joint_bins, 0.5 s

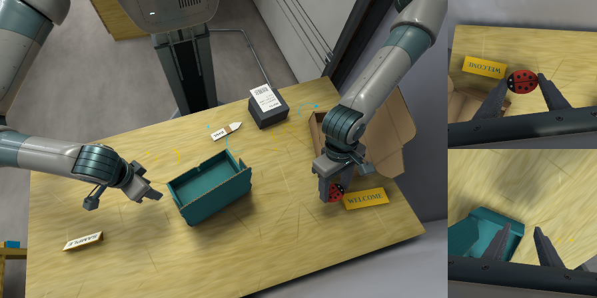R joints 62 47 -74 113 -105 87 -59, 534 -216 133, -2 12 -99, -86 -52 -4, 50. L joints 87 45 -110 100 59 -63 81, 692 305 131, 38 9 -92, 24 -97 0, 65. Torso joints 811. Base. Camera 784 -22 836, -41 7 -91, 27 96 -5

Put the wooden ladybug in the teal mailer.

128 128 128 128 128 128 128 99 120 115 128 188 105 86 200 118 128 128 128 128
